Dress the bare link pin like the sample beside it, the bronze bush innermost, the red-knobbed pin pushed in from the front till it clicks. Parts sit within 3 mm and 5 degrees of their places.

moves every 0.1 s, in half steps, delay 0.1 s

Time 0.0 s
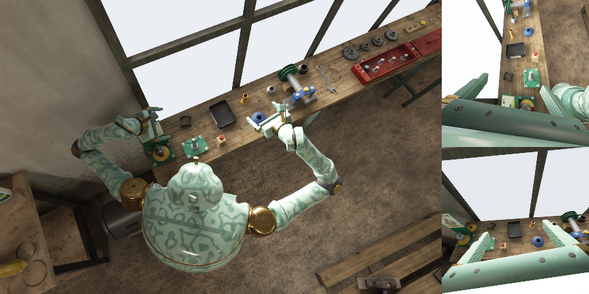C570 R552723372462554575584487553110e620740303 L454746366550574544527535410110e372752338

hold
B500500502
B499498507
B497496515
L501498498 B495495524
B494493531
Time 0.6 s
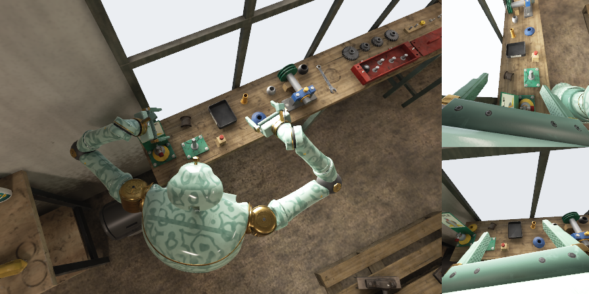C570 R550723372460554574583487554110e620740305 L453747365549574545528535411110e371752335

B493491538
B491490546
B490488553
B489487559
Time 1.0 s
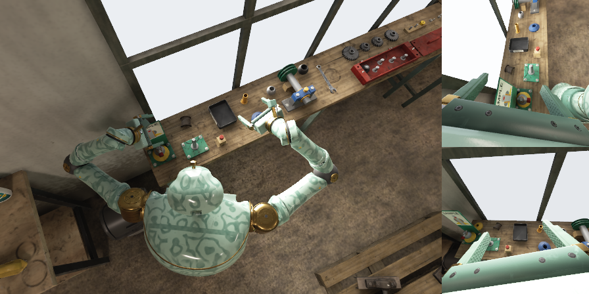C570 R541723375453554569576487563110e617741315 L445746357544575550538535414110e367752319

B488485564
R501498498 B487484569
B487483574
B486482578
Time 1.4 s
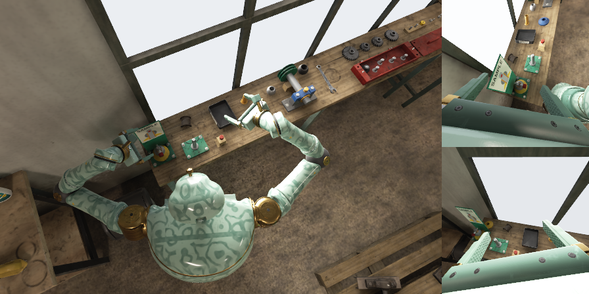C570 R525723377441554559564487576110e611740332 L434746342534574557553535423110e363752290

B485481581
B485480584
B485480586
B484479587
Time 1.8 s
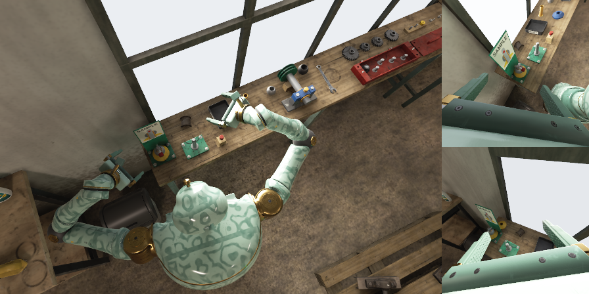C570 R504723375429554544544487589110e598740351 L423746320520574564569535437110e367752253

B484479588
B484479588
B485480587
L500500500 B485480585
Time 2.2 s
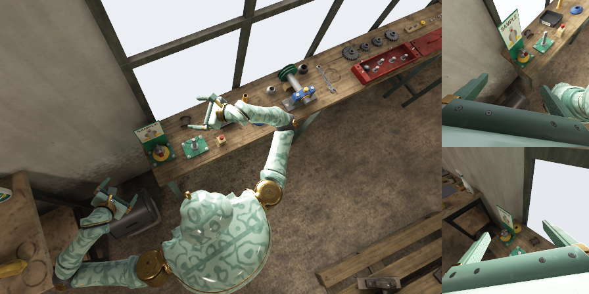C570 R483723367420554525521487597110e580740368 L419746294503574567583535456110e381752215

B486481582
B486482579
B486483575
B487484571
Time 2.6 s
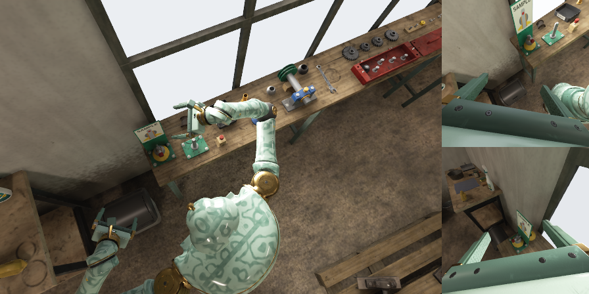C570 R465723356416554505497487599110e559740379 L420746269487574566591535477110e402752184

B488485566
B489486560
B489487555
B491489548
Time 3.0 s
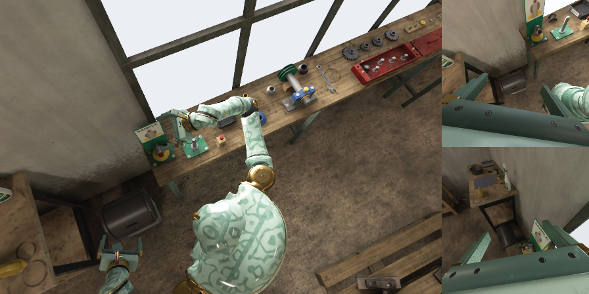C570 R453723343417554489478487597110e540740385 L425746250475574562593535495110e424752162

B492491541
B494492533
B495494526
B497496518
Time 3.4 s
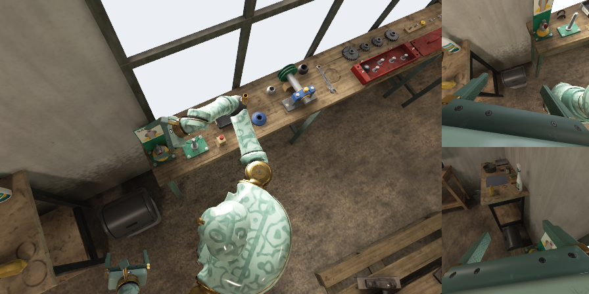C570 R447723334419554478466487593110e528740386 L431746238468574558593535507110e441752151

B498498510
hold
hold
hold
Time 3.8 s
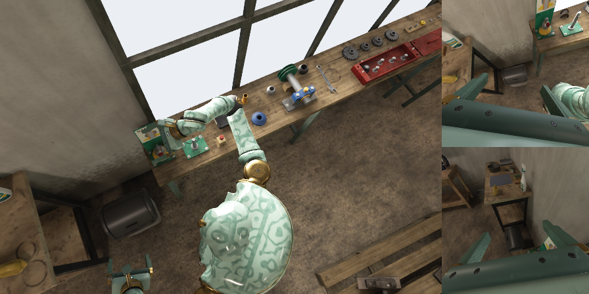C570 R445723332420554476463487592110e525740386 L433746235465574557593535510110e446752148

hold
R501500503
R498500508497500501500
R496502514496502500500e500514500
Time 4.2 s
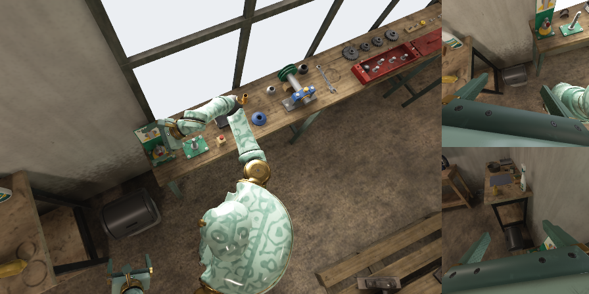C570 R445723332420554476463487592110e525740386 L433746235466574557593535510110e445752149

R494506522494502499500e498526499
R493508530494504499500e500532500
R493512539491506500500e506538501
R493516548491506500500e509542500
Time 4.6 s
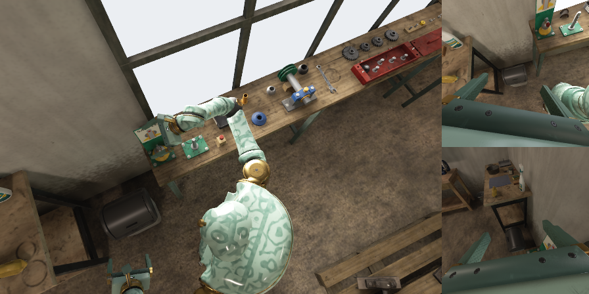C570 R444724337419553475465491593110e525745386 L433746235466574557593535510110e445752149

R493520557489508499500e512548499
R495528566487510498500e515552496
R496536578486512498500e520558494
R501546587486514496500e527560495
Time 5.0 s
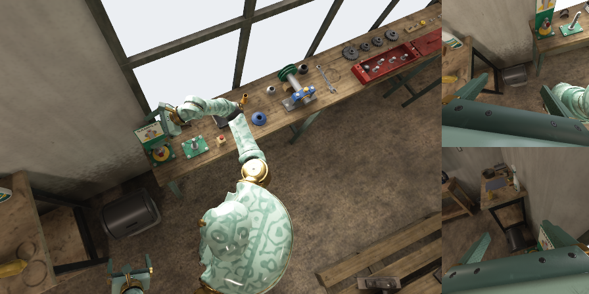C570 R443730350418552475470499596110e528755386 L433746235466574557593535510110e446752149

R507556596486518496500e532560493
R517564605486520493500e540560490
R528574613486522491500e546558486
R542584617487524490500e553558485
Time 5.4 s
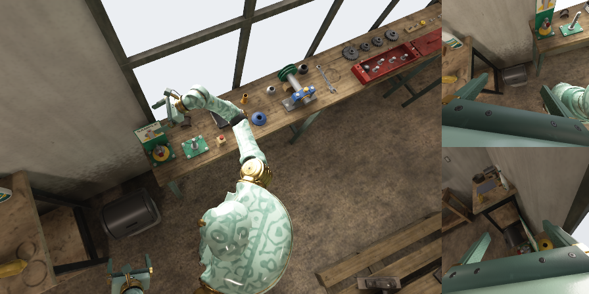C570 R445742370417552479482511598110e534768384 L433746235466574557593535510110e445752149

R554594620489526486500e561554483
R569600621490528484500e567548481
R585602620492528483500e574542480
R603604615493530481500e577536477
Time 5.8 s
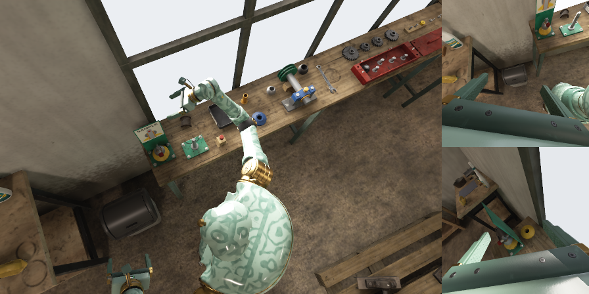C570 R457761395419558490502520598110e546779381 L433746235466574557593535510110e446752148

R616600610494530480500e580526476
R628596603497528479500e582516477
R640588593498528477500e582508477
R646578584499528475500e580500476
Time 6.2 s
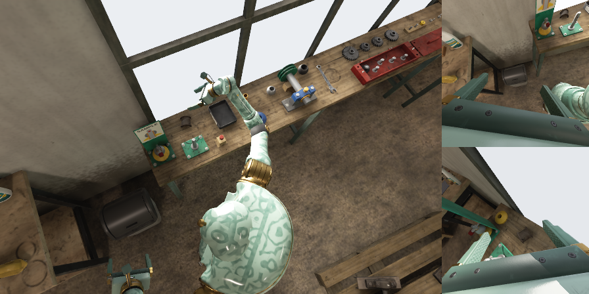C570 R482781417427568502524522595110e563786375 L433746235466574557593535510110e446752148

R651566574500526476500e576494476
R650552562502524477500
R648538552502522477500
R641528544502520477500
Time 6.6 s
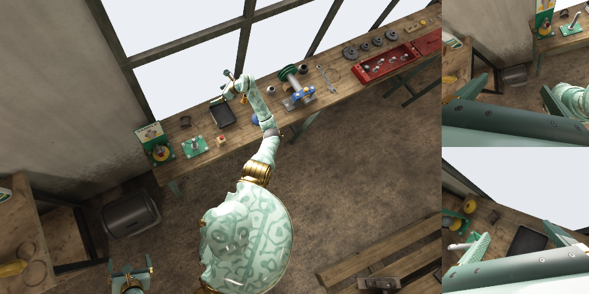C570 R513794431440578515543517589110e579785370 L433746235466574557593535510110e446752149

R631516536504516478500
R621508530505514480500
R606500524504514482500
R592496517503512484500
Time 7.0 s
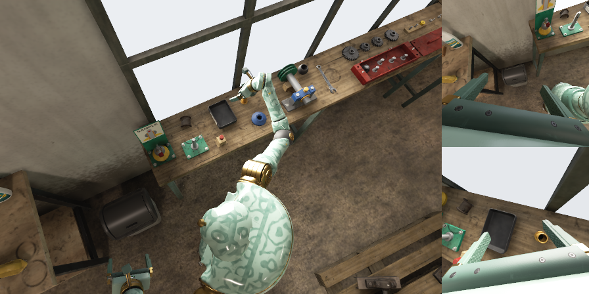C570 R539797438453585523555508583110e590781366 L433746235466574557593535510110e445752149

R575494514502508486500
R559492510502506490500
R543492507502506492500
R530496503501504494500
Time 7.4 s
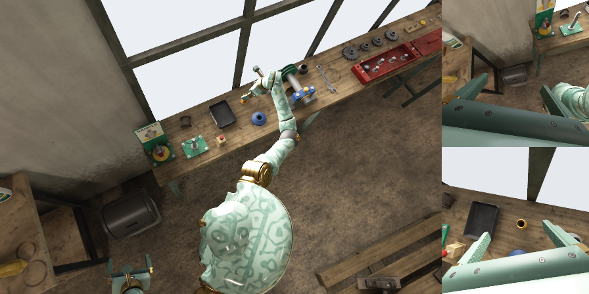C570 R554795441462588527560502580110e596777364 L433746235466574557593535510110e446752149

R513498502
hold
hold
hold
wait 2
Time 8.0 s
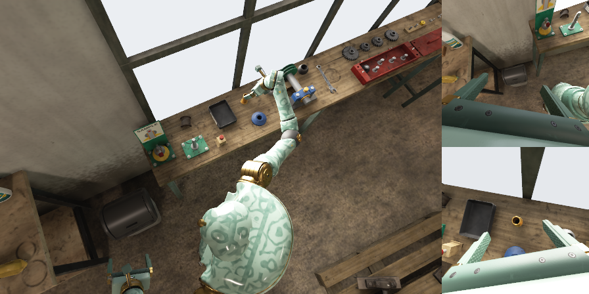C570 R556795441464589527561500579110e598775363 L433746235466574557593535510110e445752149

hold
R500498500
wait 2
R500502500500500500483
R496516500e504500495
R491534505500500500468e505502494
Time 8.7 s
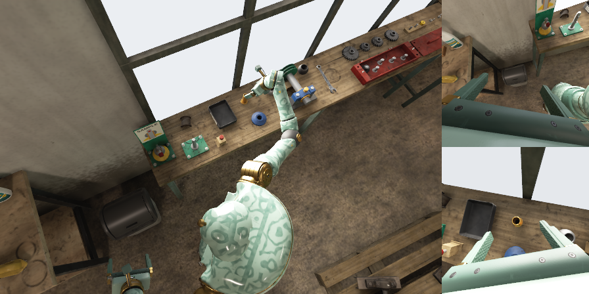C570 R556795441464589527561500579093e598775363 L433746235466574557593535510110e445752149

R489552508
R487560509500500500488
R489552508
R493536506e500504496
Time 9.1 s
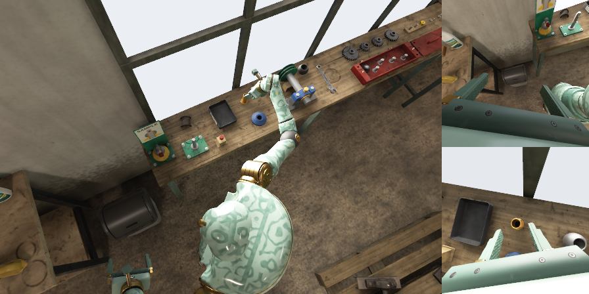C570 R554806443464589527561500580054e597778362 L433746235466574557593535510110e445752149

R497518501e506496496
R500506500
R500500500
hold
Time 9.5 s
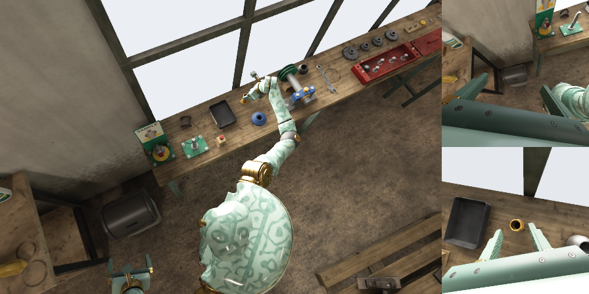C570 R553810443464589527561500579054e597778362 L433746235466574557593535510110e445752149

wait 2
R495516506
R489534510502500501500
R486546511
R487548509
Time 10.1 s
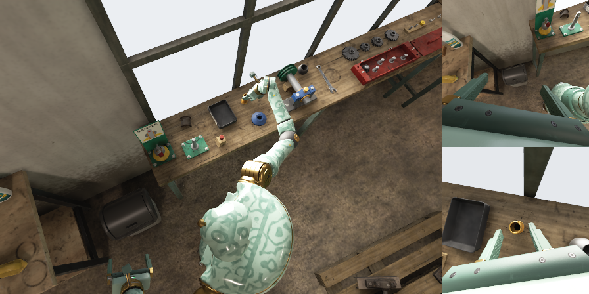C570 R552813445464589528561500580054e596779362 L433746235466574557593535510110e445752149

R490542506
R494530504
R499514502
R500504500
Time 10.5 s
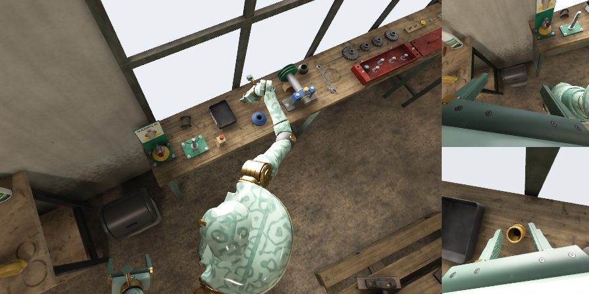C570 R550822446464589528561500579054e593782363 L433746235466574557593535510110e445752149

hold
R500498500500500500460
R500498500500500500460
R500498500500500500463
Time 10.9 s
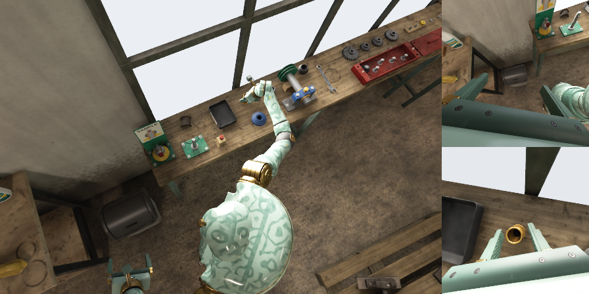C570 R550823446464589528561500579037e593783363 L433746235466574557593535510110e445752149

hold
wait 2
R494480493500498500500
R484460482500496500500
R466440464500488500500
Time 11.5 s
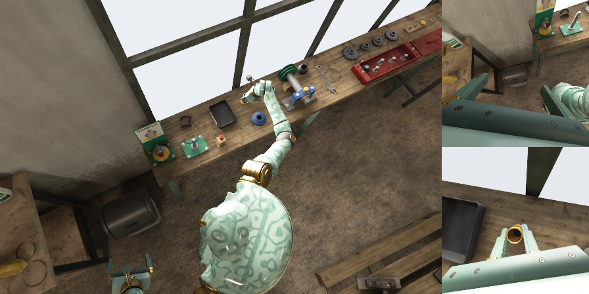C570 R549820445464589528560500580027e593782363 L433746235466574557593535510110e445752149

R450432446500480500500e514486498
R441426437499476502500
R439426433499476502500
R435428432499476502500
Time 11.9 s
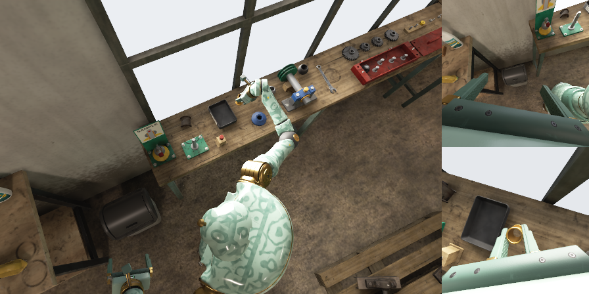C570 R538806435460589523549499587027e596779362 L433746235466574557593535510110e445752149

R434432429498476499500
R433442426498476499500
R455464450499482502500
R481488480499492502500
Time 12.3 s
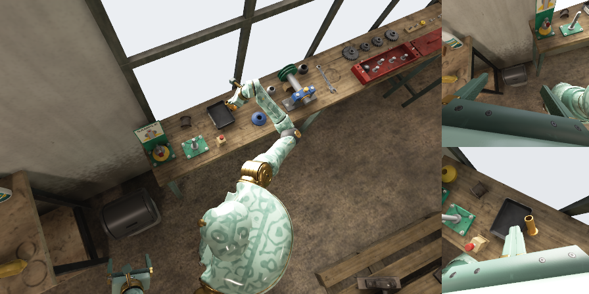C570 R525794420458589516534499594000e597774365 L433746235466574557593535510110e445752149

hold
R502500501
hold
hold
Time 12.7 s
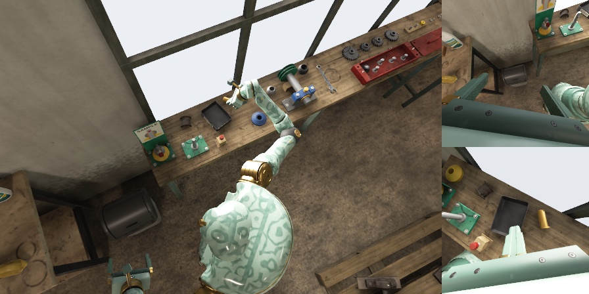C570 R524793419457589515533500595000e596773366 L433746235466574557593535510110e445752149

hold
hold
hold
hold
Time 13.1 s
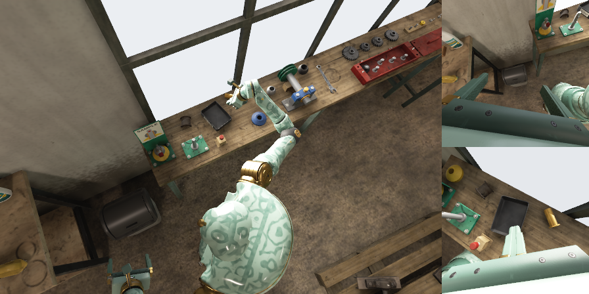C570 R524793419457589515533500595000e597773366 L433746235466574557593535510110e445752149

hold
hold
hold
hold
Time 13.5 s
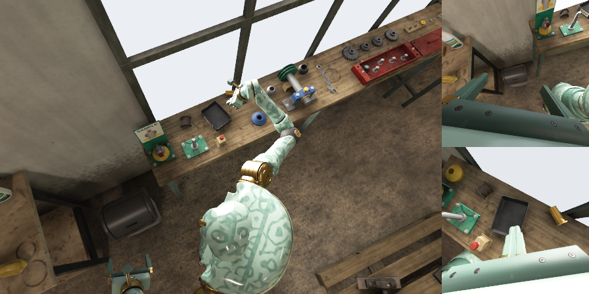C570 R524793419457589515533500595000e597773366 L433746235466574557593535510110e445752149

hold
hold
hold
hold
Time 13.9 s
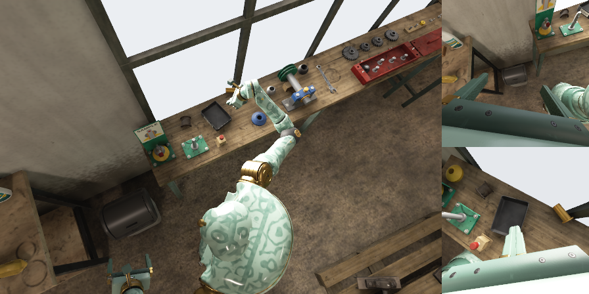C570 R524793419457589515533500595000e597773366 L433746235466574557593535510110e445752149

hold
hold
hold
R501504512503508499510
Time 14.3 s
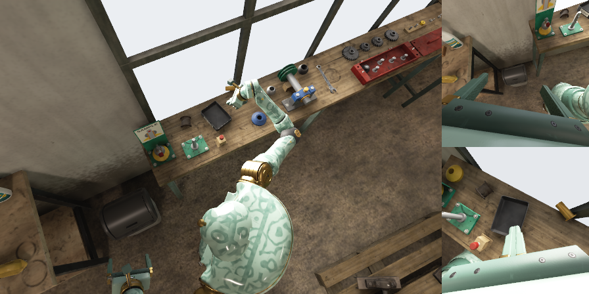C570 R524793419457589515533500595000e597773366 L433746235466574557593535510110e445752149

R501512525506518501520
R501518536509528500500
R504522544511534501513
R505524546511538501500
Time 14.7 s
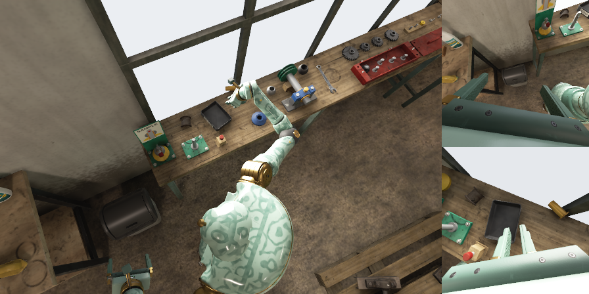C570 R524796425460588525546495589032e596775365 L433746235466574557593535510110e445752149

R505524546511538501513
R505522546512538499500e497494505
R506524547513538500513e505478509
R506524547513538500500e505470513
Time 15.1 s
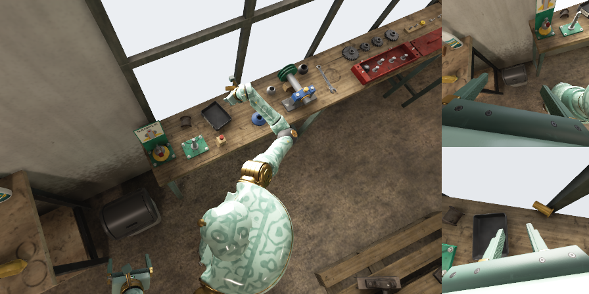C570 R525801435469585542568489572058e594777366 L433746235466574557593535510110e445752149

R507522545513538502512e500470518
R507524545511538501500e496466522
R509526542511538501510e491464524
R508528539513536500500e485462526
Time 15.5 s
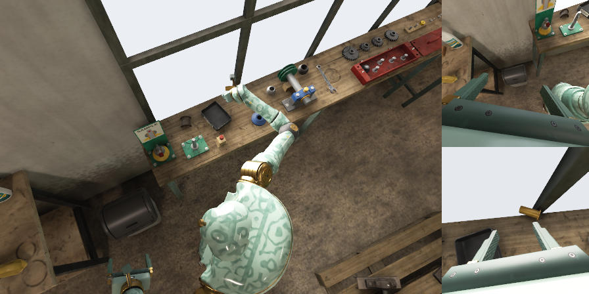C570 R527806445482581555585484550081e594770369 L433746235466574557593535510110e445752149

R511530534513536500500e484464525
R511532532511538501500e476452533
R510532529511540501500e465432541
R510536525512538499500e453424544
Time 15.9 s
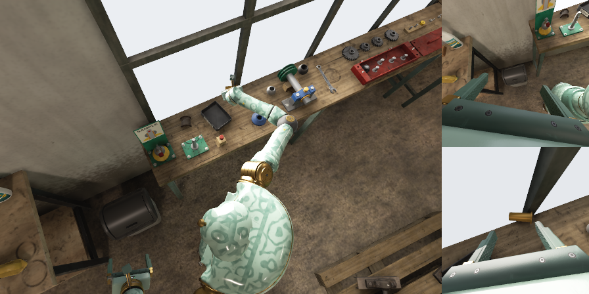C570 R528813452498576565595481525081e590762375 L433746235466574557593535510110e445752149

R510536520511536501500e440436542
R508530515508528502500
R506522510506520501500
R504510506504512500500
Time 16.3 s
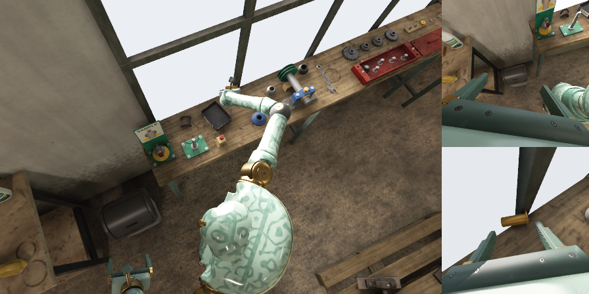C570 R530820456513571569598480502081e580749383 L433746235466574557593535510110e445752149

hold
hold
R503500499
hold
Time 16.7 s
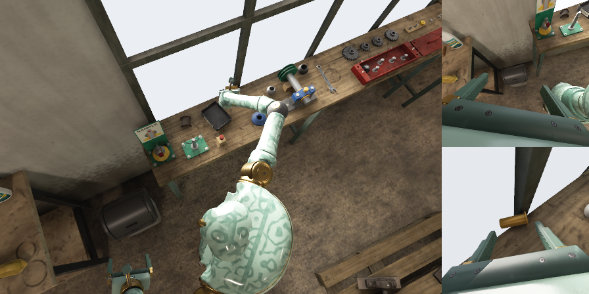C570 R530821456516570569598480498081e576748385 L433746235466574557593535510110e445752149

R500500500
hold
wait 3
R503498499
hold
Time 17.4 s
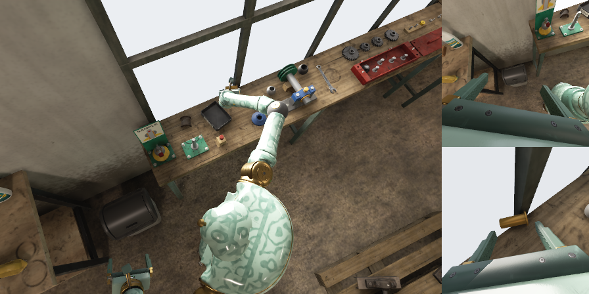C570 R530821456516570569598480498081e576748385 L433746235466574557593535510110e445752149

hold
hold
R502512510
R502524519499498502500
R502528523
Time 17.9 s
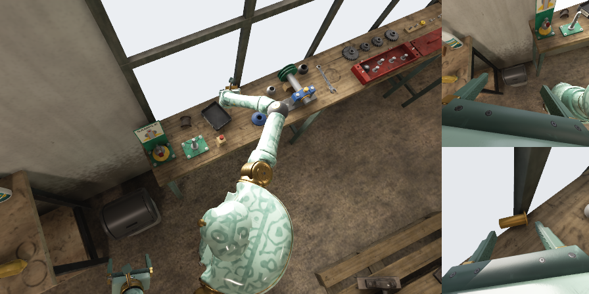C570 R531822457516571569598480498081e576748385 L433746235466574557593535510110e445752149

R503524521500498500500
R504520520e462480515
R505516518e461476512
R504510515e462480511
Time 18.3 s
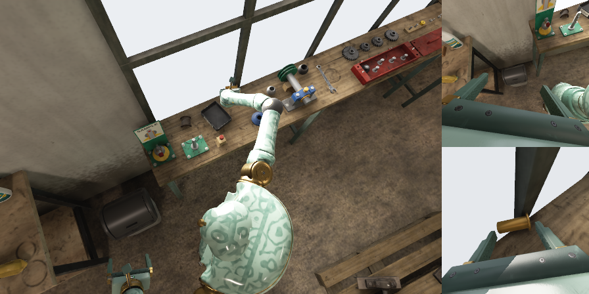C570 R531828461515571569598480499081e569745387 L433746235466574557593535510110e446752149

R504510511e473488505
hold
hold
hold
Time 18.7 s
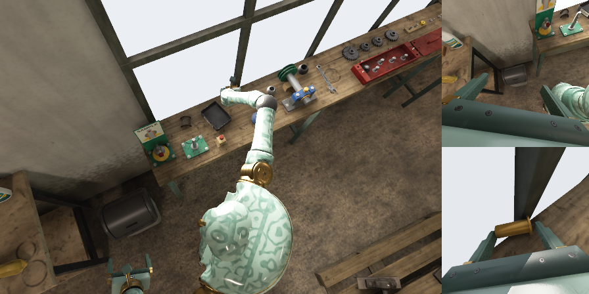C570 R532830464515571569598481499081e563742389 L433746235466574557593535510110e445752149

R500500500500500500460
R500500500500500500460
R500500500500500500460
R502498501500500500490
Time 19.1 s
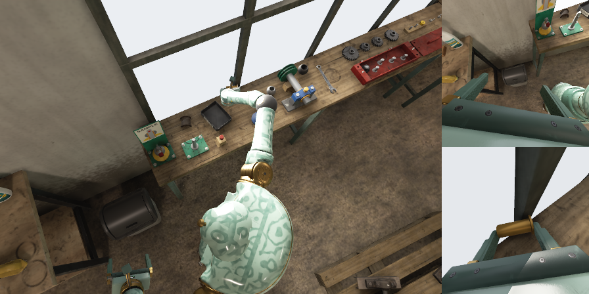C570 R532830464515571569598481499071e563742389 L433746235466574557593535510110e445752149

R500498500500500500490
R500500500500500500490
hold
hold
hold
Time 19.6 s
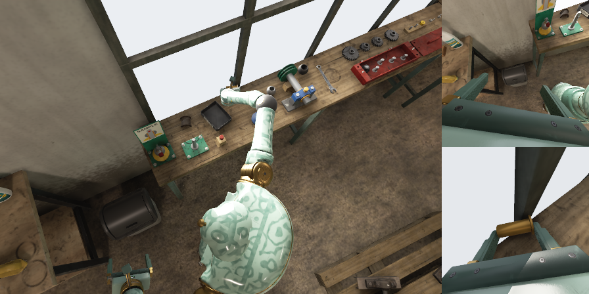C570 R532830464515571569598481499071e563742389 L433746235466574557593535510110e445752149

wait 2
R505488494
R509480486497502501500
R509480476491508505500
R507484470485516508500
R510484465478522509500
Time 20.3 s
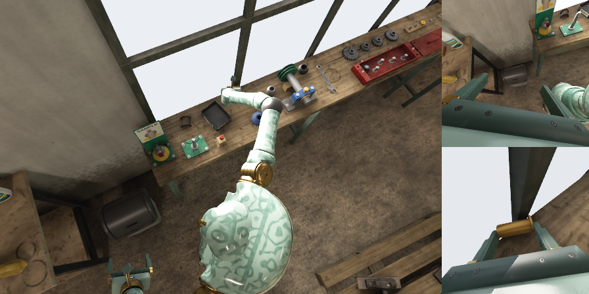C570 R533827462515573567598482497071e571746387 L433746235466574557593535510110e445752149

R513480462473524510500
R515478459473526511500
R515478459474528512500
R513480458473528511500
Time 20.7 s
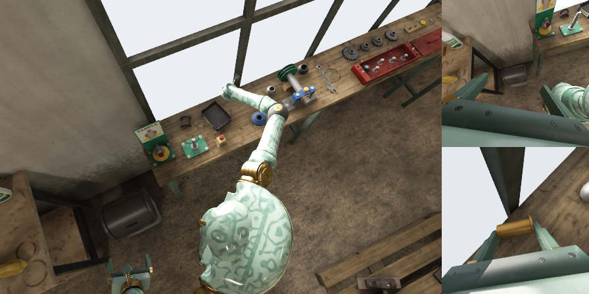C570 R536823454519584550598488483071e579753383 L433746235466574557593535510110e445752149

R513480458473528511500
R513482458473528511500
R514484456473528511500
R512486457473528510500
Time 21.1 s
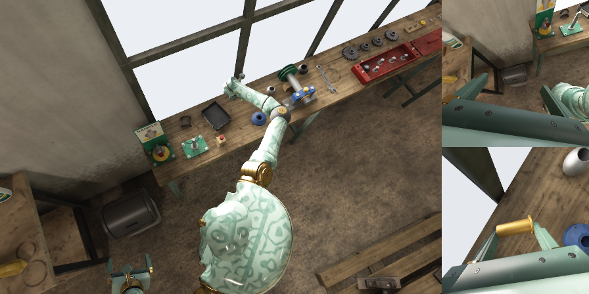C570 R538819445519594529594492466071e581755382 L433746235466574557593535510110e445752149

R511488454478530509500
R513490453486534507500
R514494451491538505500
R514498451496540503500
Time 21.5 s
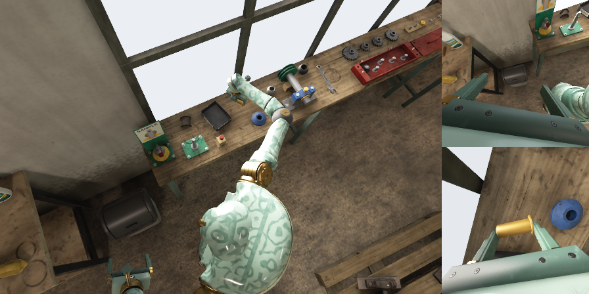C570 R541817436516598510585492448071e584757380 L433746235466574557593535510110e445752149

R513500449496540503500
R513504449496540503500
R513506449496540503500e527510480
R513506449496540503500
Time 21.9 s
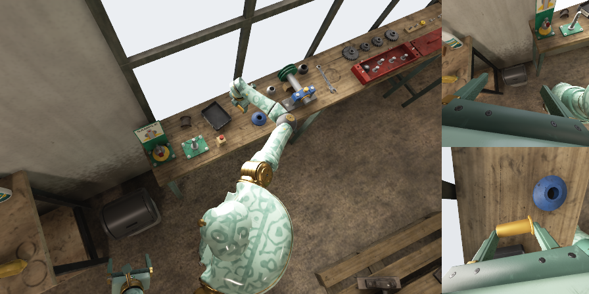C570 R543817425515599503567492426071e590761376 L433746235466574557593535510110e445752149

R514506447496540503500
R511506448496540503500
R512508451496538503500
R510510456496534503500e520516476
